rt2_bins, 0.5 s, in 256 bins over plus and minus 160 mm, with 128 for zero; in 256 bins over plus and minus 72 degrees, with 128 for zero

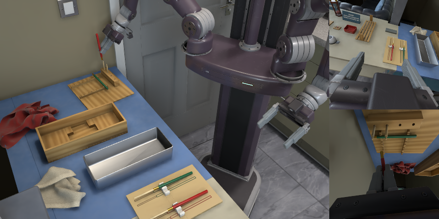R 115 -663 178, 56 -37 -74, 35 92 -19, 8. L 382 230 277, 79 -40 -47, -44 -90 2, 94. Base. Camera 1156 295 971, -66 -38 -65, -50 86 0

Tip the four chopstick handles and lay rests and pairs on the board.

0 114 135 111 138 112 114 255 128 128 128 128 128 128 0 128 128 128
